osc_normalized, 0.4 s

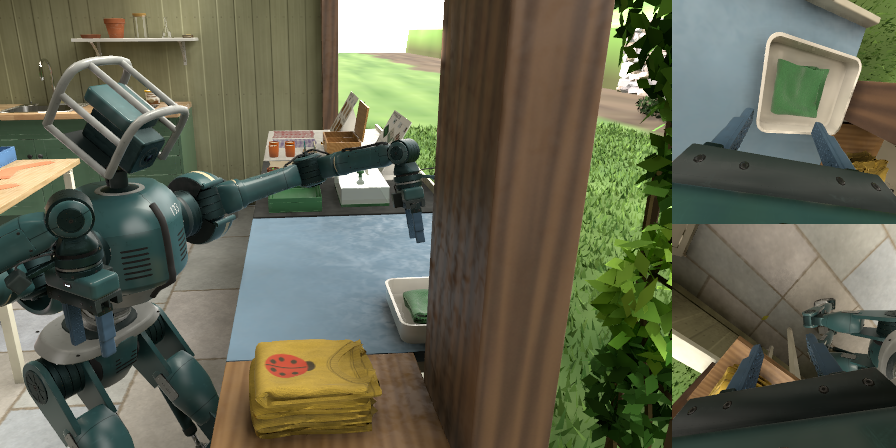R 306 -305 1003, 0 0 -100, -100 0 0, 60. L 539 448 974, 25 -12 -96, 52 -82 24, 82. Base. Camera 1005 -768 1454, -47 82 -33, 87 49 -1

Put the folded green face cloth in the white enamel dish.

[0.000, 0.000, 0.000, 0.000, 0.000, 0.000, -0.09, -0.196, -0.111, 0.122, 0.058, 0.069, -0.063, -0.64, 0.000, 0.000, 0.000]
